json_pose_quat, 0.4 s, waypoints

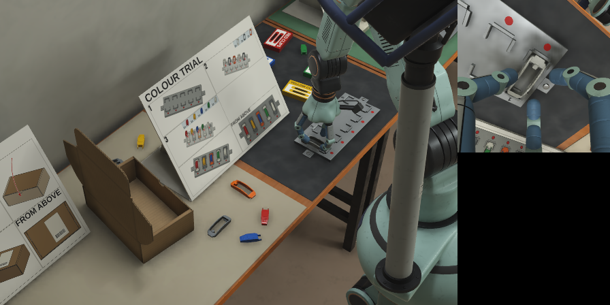R 310 -127 845, 0 0 -100, -6 100 0, 41, tips 0 -29 146, 25 15 147, -24 14 146. Base. Camera -333 1053 2131, 44 -55 -71, -78 -63 0
{"arm": {"position": [0.310, -0.127, 0.845], "rotation": [0.002, 0.031, -1.000, -0.002], "gripper": 0.041, "thumb": [0.000, -0.029, 0.146], "index": [0.025, 0.015, 0.147], "middle": [-0.024, 0.014, 0.146]}, "base": [0.000, 0.000, 0.000]}

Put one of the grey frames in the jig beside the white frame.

{"arm": {"position": [0.309, -0.128, 0.849], "rotation": [-0.015, 0.030, -0.999, -0.001], "gripper": 0.042, "middle": [-0.025, 0.014, 0.147]}}
